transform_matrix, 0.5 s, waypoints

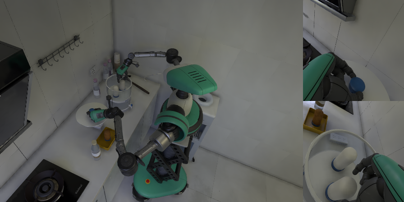R 524 -286 261, -1 -1 -100, 50 87 -1, 39, tips 15 10 124, 15 83 125, 7 44 74, -10 40 66, -22 39 60. L 543 167 346, 63 -52 -58, -63 -77 -1, 18, tips 14 -24 124, 15 -69 125, 6 -45 63, -10 -43 56, -22 -42 51. Base. Camera 21 874 1366, 13 -67 -73, -95 -30 11
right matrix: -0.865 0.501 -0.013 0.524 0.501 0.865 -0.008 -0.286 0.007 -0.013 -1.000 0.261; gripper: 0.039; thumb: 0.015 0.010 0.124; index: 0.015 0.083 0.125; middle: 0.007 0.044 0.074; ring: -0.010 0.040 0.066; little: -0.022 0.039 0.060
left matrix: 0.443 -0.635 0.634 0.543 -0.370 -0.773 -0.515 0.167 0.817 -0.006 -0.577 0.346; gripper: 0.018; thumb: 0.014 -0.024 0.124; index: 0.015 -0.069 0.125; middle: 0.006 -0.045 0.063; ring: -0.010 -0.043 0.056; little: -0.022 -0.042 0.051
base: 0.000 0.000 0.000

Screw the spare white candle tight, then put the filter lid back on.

right matrix: -0.843 -0.538 -0.008 0.525 -0.538 0.843 -0.005 -0.285 0.009 0.000 -1.000 0.261; index: 0.016 0.084 0.125; little: -0.021 0.039 0.059
left matrix: 0.442 -0.635 0.633 0.543 -0.370 -0.773 -0.516 0.167 0.817 -0.006 -0.577 0.346; gripper: 0.002; thumb: 0.016 -0.042 0.120; index: 0.017 -0.051 0.121; ring: -0.010 -0.044 0.055; little: -0.021 -0.041 0.051
